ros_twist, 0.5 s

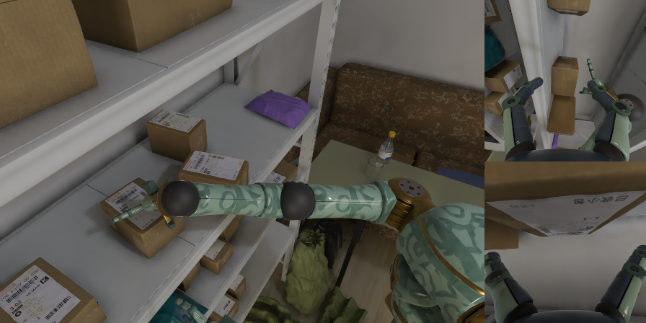R 616 -275 113, 50 -65 -57, 79 61 0, 83, tips 0 -71 81, 0 72 81. L 553 -39 54, 64 -76 -8, 8 -5 100, 49, tips 0 30 96, 0 -30 97. Camera 513 251 640, -17 -74 -65, -97 23 0

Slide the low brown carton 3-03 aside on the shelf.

right_twist: {linear: {x: -0.004, y: -0.004, z: -0.045}, angular: {x: 0.00, y: 0.00, z: 0.00}}
right_gripper: {position: 0.083}
right_thumb: {thumb_x: 0.000, thumb_y: 0.000, thumb_z: 0.000}
right_index: {index_x: 0.000, index_y: -0.001, index_z: 0.002}
left_twist: {linear: {x: 0.000, y: -0.001, z: 0.000}, angular: {x: 0.00, y: 0.00, z: 0.00}}
left_gripper: {position: 0.049}
left_thumb: {thumb_x: 0.000, thumb_y: 0.000, thumb_z: 0.000}
left_index: {index_x: 0.000, index_y: 0.000, index_z: 0.000}
